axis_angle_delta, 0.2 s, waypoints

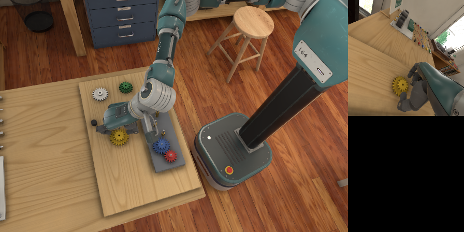R 673 -96 33, 0 0 -100, 92 -39 0, 28, tips 17 17 107, 16 77 107, 6 43 74, -10 40 66, -21 39 59. Base. Camera 761 212 771, -33 -35 -88, -87 47 14

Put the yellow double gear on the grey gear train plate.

position: 0.0 0.0 -1.0; gripper: 2.7; thumb: 0.0 0.0 -0.1; index: 0.0 0.0 0.0; middle: 0.0 0.0 0.0; ring: 0.0 0.0 -0.1; little: -0.1 0.0 -0.1
